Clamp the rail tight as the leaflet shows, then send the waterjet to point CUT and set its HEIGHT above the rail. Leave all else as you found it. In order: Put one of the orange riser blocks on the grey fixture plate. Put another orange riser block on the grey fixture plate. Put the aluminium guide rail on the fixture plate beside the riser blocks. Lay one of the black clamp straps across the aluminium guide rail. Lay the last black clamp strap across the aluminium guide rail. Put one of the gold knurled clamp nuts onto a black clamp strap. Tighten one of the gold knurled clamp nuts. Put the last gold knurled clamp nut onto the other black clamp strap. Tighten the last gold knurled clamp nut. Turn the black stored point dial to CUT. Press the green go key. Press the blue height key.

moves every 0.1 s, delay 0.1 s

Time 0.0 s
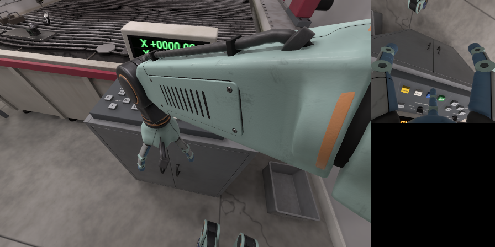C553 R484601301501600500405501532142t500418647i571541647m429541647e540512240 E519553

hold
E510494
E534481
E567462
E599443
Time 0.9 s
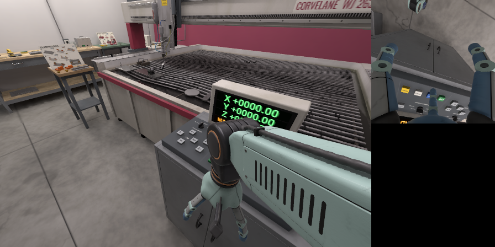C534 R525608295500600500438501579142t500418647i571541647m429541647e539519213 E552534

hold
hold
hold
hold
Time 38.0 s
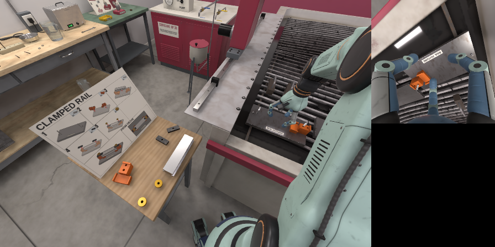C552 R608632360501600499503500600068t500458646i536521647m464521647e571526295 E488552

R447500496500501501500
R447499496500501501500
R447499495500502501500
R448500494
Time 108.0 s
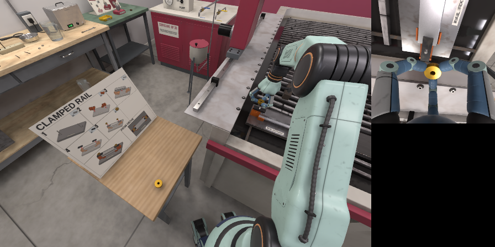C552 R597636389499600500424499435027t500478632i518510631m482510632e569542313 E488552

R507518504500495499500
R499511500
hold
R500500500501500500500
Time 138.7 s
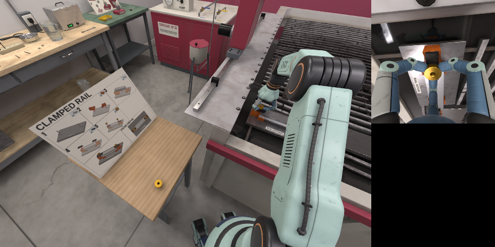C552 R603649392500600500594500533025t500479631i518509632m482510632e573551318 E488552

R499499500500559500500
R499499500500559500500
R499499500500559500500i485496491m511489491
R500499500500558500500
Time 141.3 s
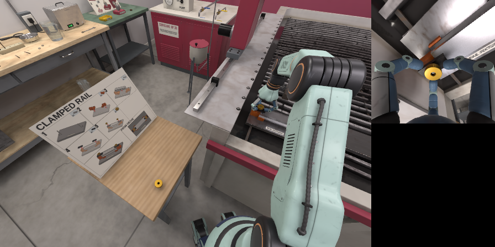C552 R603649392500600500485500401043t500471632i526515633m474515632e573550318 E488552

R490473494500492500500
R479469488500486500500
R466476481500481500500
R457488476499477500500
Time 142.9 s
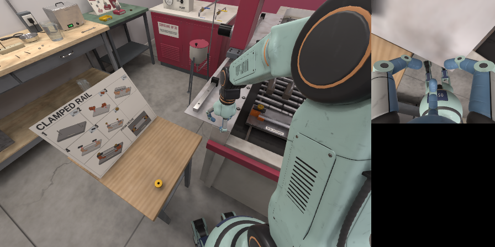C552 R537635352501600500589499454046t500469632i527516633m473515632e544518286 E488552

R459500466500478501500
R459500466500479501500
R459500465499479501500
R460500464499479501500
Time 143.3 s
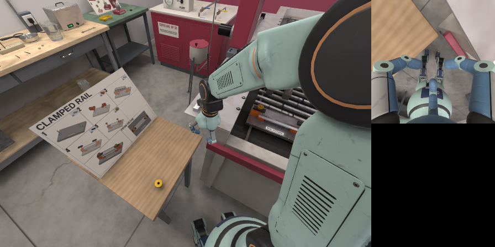C552 R518635337501600501599500485046t500469632i527516633m473515632e540514277 E488552

R462500464499479500500
R461500463499479500500
R461500463499480501500
R461500463499480501500
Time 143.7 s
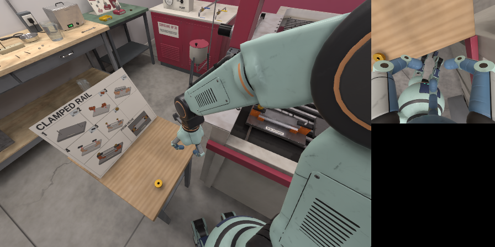C552 R501635321501600501598499517046t500469632i527516633m473515632e537512270 E488552

R462500463499480501500
R462501462499480501500
R462502464499480501500
R464505465499480501500
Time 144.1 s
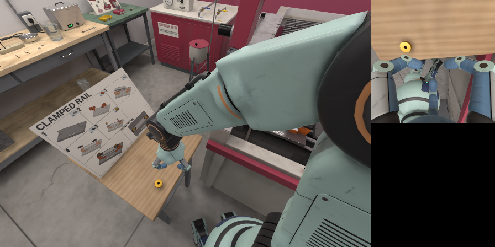C552 R485635305501600501589499546046t500469632i527516633m473515632e534511266 E488552

R469514471499482501500
R476522478499485501500
R486523488499491501500
R495519497500496501500
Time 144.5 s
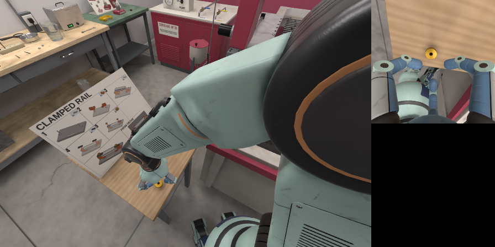C552 R473642293500600500574499567046t500469632i527516633m473515632e526513267 E488552

R500511500
hold
R500500500
hold
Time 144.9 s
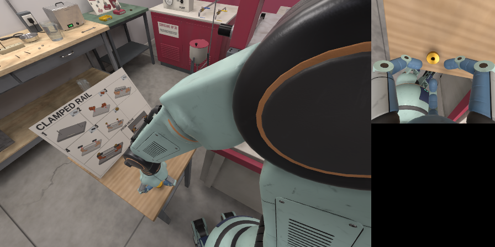C552 R472646293500600501573500569046t500469632i527516633m473515632e522515269 E488552

hold
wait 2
R499506501i498499499m501499499
R498514501t500504499i493496497m506496497
R497522501t500501500i498498499m502499499
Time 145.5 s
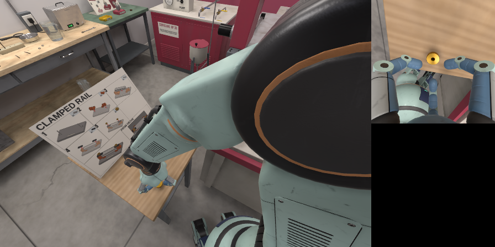C552 R472646293500600500573500569046t500469632i527516633m473515632e521516270 E488552

R498525500t500505498i493496497m507496497
R499521500t500501501i502501502m499501502
R500514500500500500500m498501502
R500507500
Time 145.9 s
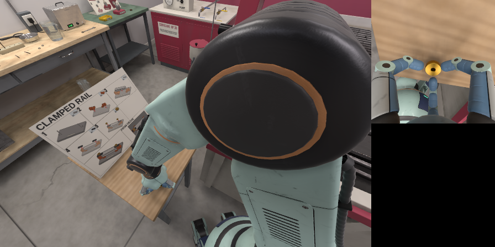C552 R471656293500600500573500569036t500472631i521513630m478512630e514520274 E488552

hold
hold
Rt500506500i496497500m504498500
hold
Ri495497500
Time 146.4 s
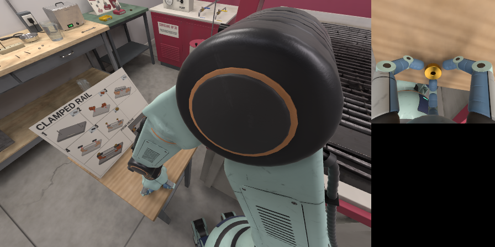C552 R471658293500600500573500569039t500473633i524514633m476514632e513521275 E488552

Rt500503500i495498500m504498500
Rt500502500i495498500m504498500
Rt500498500i498499500
Rt500499499i498498498m502499499
Rt500502498i494497496m505497497
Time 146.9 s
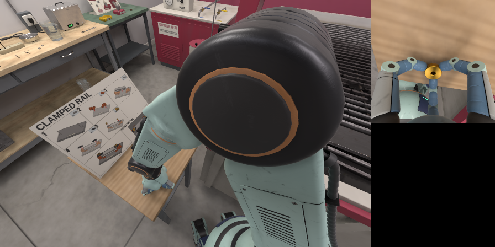C552 R471658293500600500573500569029t500478633i519511633m480511633e513521275 E488552

Rt500506497i491495494m508495495
Rt500506497m508496495
Rm508496495
hold
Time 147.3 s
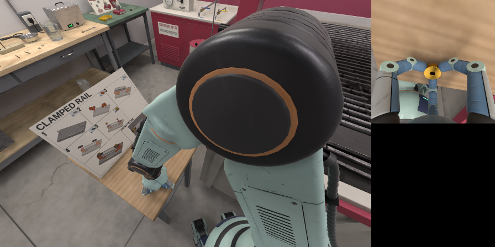C552 R471658293500600500573500569027t500478632i518510632m481510632e513521275 E488552

hold
R500491500500499500500
R501481500500498500500
R503467502500497500500
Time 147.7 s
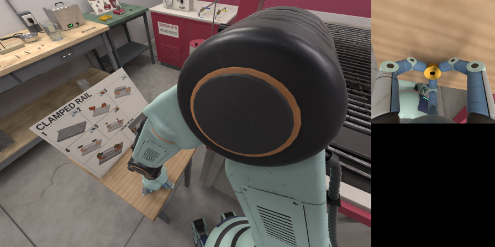C552 R471657293500600500572500569026t500478632i518510632m481510632e514520274 E488552

R508457505500494500500
R519459513500489500500
R532468521500485499500
R540479527500483499500
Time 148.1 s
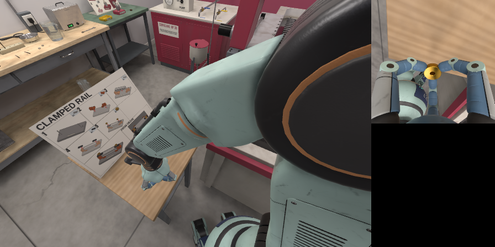C552 R476641296499600501565500576026t500478632i518510632m481510632e527513268 E488552

R543488529500482499500
R545494530500481499500
R546498531500481499500
R546500531500481499500
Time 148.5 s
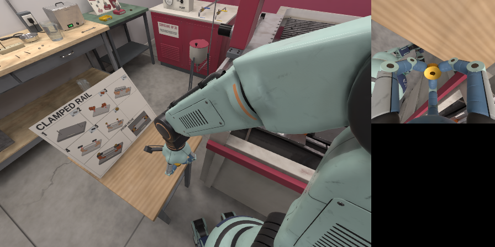C552 R494634308499600500543500590026t500478632i518510632m481510632e538510264 E488552

R546500531501481499500
R546500531501481499500
R546501531501481499500
R546501530501481499500m508497496
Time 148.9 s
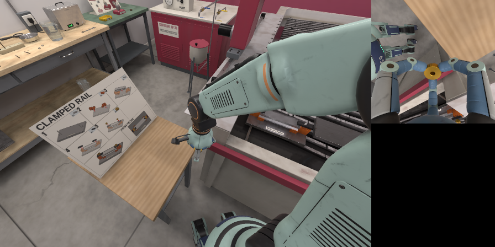C552 R514634321499600499515501599026t500478632i518510632m481510632e542510266 E488552

R547500529501481499500
R547501528501481498500
R548501528501480498500
R548501527500480499500
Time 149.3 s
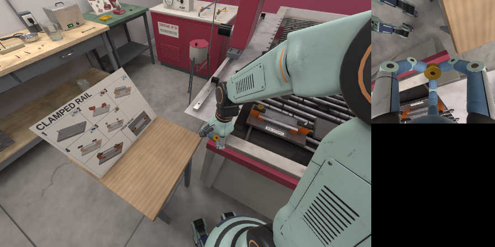C552 R534634333499600500487500599026t500478632i518510632m482510632e544511271 E488552

R550500526500479499500
R550501524501479499500
R551501523501479499500
R551500522501478498500
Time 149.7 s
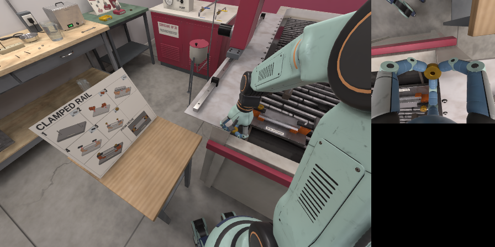C552 R555634344499600500457500590026t500478632i518510632m482510632e549514279 E488552

R552500521501478498500
R553501518500478499500
R554502517500477499500
R554501515500477499500
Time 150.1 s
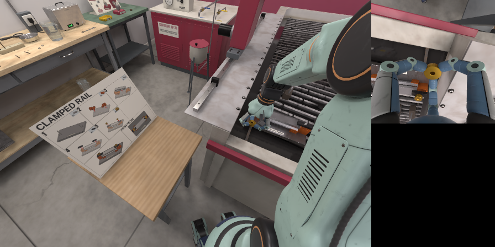C552 R577634353499600500430500571026t500478632i518510632m482510632e556518287 E488552

R554501513501477499500
R554501510501476499500
R554500508500476499500
R554500507500476499500
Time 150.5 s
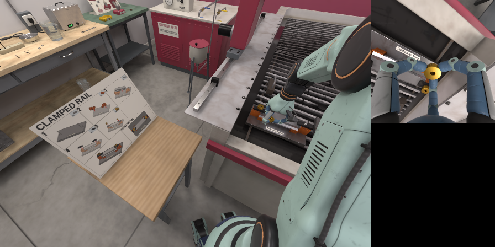C552 R601634358499600500409499542026t500478632i518510632m482510632e566524294 E488552

R554501506501476499500
R554501506501476499500
R555500506500476499500
R554501505500476499500
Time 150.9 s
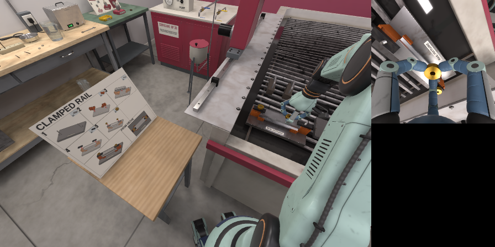C552 R624634361499600500400499507026t500478632i518510632m482510632e578531299 E488552

R551504505501477499500
R546509505501478499500
R539515504500480499500
R523518502500486499500
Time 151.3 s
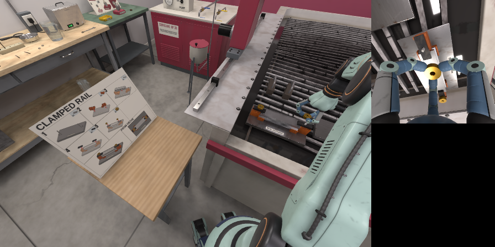C552 R647636363499600500404499472026t500478632i518510632m482510632e592543303 E488552

R507518501501493499500
R500510500
R499503500
hold
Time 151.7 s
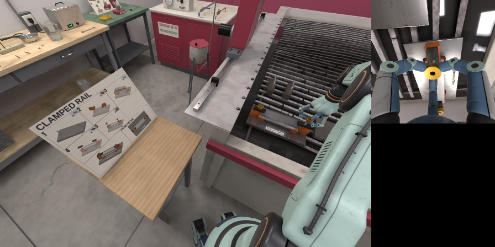C552 R653643364500600500409500459026t500478632i518510632m482510632e596549305 E488552

hold
hold
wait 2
R500504499
R500507498501500499500
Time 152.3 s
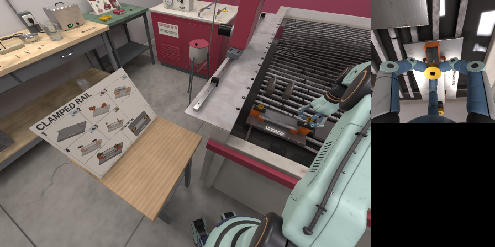C552 R653643364500600500409500460026t500478632i518510632m482510632e596548305 E488552

R500508498
R500506499
R500506500499500501500
R500505501
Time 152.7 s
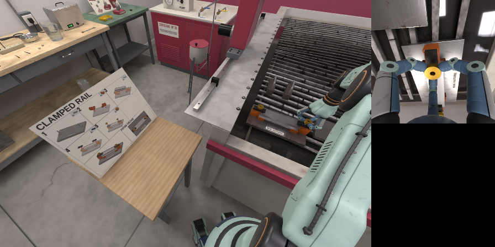C552 R653646363501600501409501460026t500478632i518510632m482510632e596548305 E488552

hold
R500501500
hold
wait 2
R500501500500524500500
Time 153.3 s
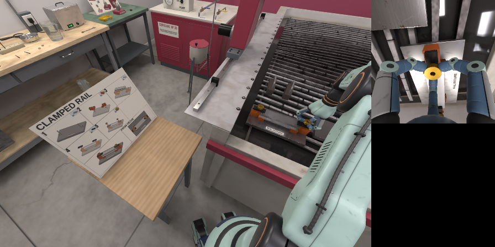C552 R653647363500600500409500460026t500478631i518510632m482511632e597550306 E488552

R500501500500548500500
R501501500500557501500t500505497i491497496
R501501500500557501500
R501501500499558500500
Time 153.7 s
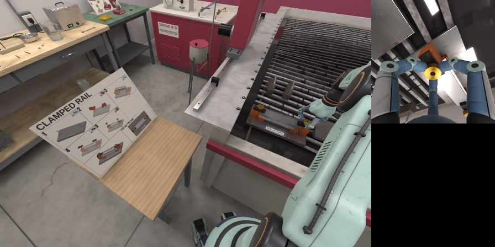C552 R653647363500600500401500515026t500479631i518509632m482511632e597550306 E488552

R501501500499558500500
R501501500500557500500
R501501500501558500500
R501501500500559500500
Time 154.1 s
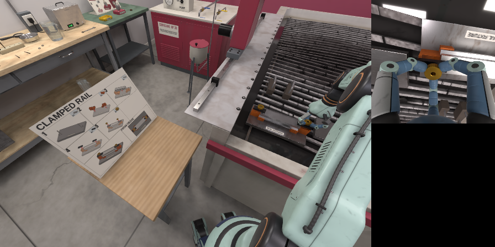C552 R653647363500600500438501579026t500479631i518510632m482511631e597550306 E488552

R501501500500558501500
R501501500500557501500
R501501499500558500500
R501501499500558500500
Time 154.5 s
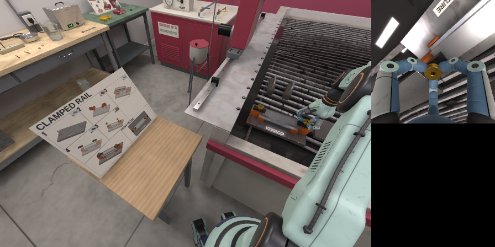C552 R653647363500600500531500595026t500479631i518510632m482511631e597550306 E488552

R501501499500557500500
R501501499500558500500
R501501499500558500500
R501501499500557500500
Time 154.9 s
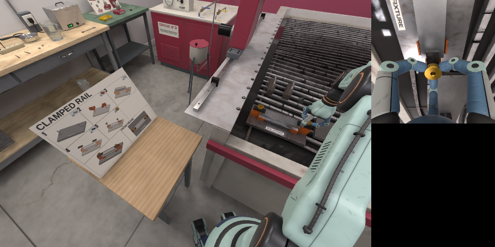C552 R653647363500600500593500536026t500479631i518510632m482511631e597550306 E488552

R501501499500558501500
R501501499501558501500t500504498i490497495
R501501499500558500500
R501501499500558500500
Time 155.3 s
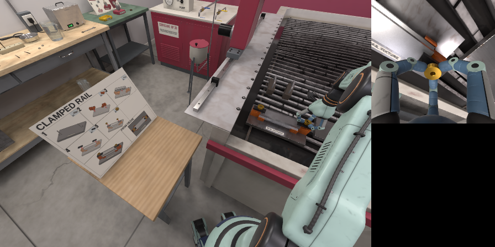C552 R653647363500600500588500453026t500478631i518510632m482511631e597550306 E488552

R500501500500557500500
R500501500500558500500
R501501500500558500500
R501501500500557500500
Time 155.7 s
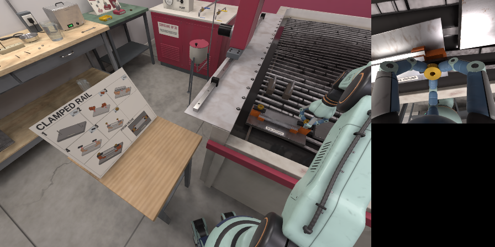C552 R653648363500600500520500402026t500478631i518510632m482511631e597550306 E488552

R501501500500554500500
R500501500500534500500
R501501500500512500500
hold
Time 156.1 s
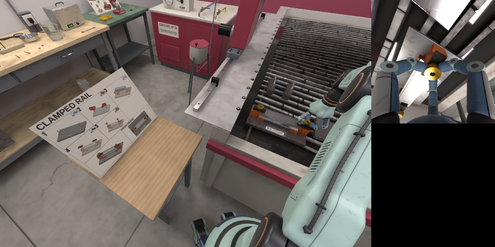C552 R653648363500600500451500413026t500478631i517510632m482511631e597550306 E488552

hold
R500501500500499500500t500503499i493498497m506497498
R500501500500498500500t500501499i498499499m502499499
Rt500499500i501500500m499501500
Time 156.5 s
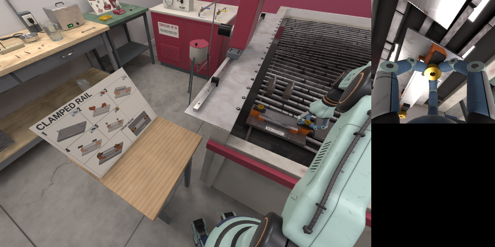C552 R653648363500600500449500414026t500478631i517510632m481511632e597550306 E488552

R500501501500493500500t500497500i503502500m497502500
R500501501500473500500t500496500i503502500m497502500
R500501501500452500500
R500500501500443500500t500499500
